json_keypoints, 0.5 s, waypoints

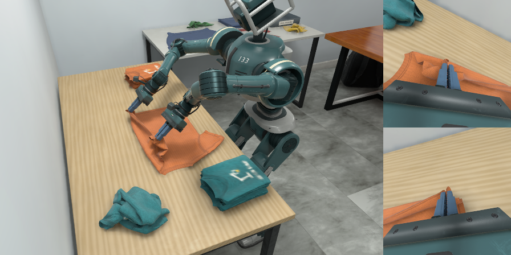R 540 -259 837, 74 -1 -67, 1 -100 2, 4. L 486 50 867, 76 12 -64, 21 -98 7, 4. Base. Camera 723 1043 1619, -30 -76 -57, -93 36 0
{"right": {"points": [451.4, -258.6, 917.6, 540.2, -247.6, 836.7, 540.4, -271.3, 837.2]}, "left": {"points": [394.9, 35.9, 943.9, 488.1, 38.4, 867.3, 483.1, 61.6, 865.7]}, "base": [0.0, 0.0, 0.000]}

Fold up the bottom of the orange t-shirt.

{"right": {"points": [449.2, -258.8, 917.1, 538.0, -247.1, 836.2, 538.2, -272.2, 836.7]}, "left": {"points": [386.1, 35.5, 941.2, 479.1, 40.2, 864.8, 474.8, 59.6, 863.4]}, "base": [0.0, -0.6, 0.000]}
